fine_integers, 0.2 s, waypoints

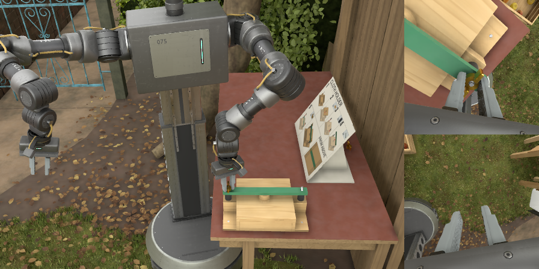R 419 -516 1133, 0 -27 -96, 2 -96 27, 31. L 419 104 923, 1 0 -100, 18 -98 0, 19. Base. Camera 1477 -125 1968, -80 11 -59, 17 98 -5
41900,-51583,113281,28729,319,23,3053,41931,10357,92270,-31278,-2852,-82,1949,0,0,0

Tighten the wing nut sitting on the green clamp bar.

41778,-51597,113228,28715,371,24,3053,41836,10316,92358,-31341,-2032,-80,47,10,0,-1
